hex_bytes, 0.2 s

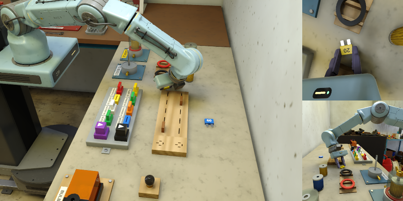R 70 605 886, -25 82 51, 90 0 43, 27. Camera 620, 0 61 79, 100 0 0

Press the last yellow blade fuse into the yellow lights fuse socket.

8C978C6E6799766756FFF
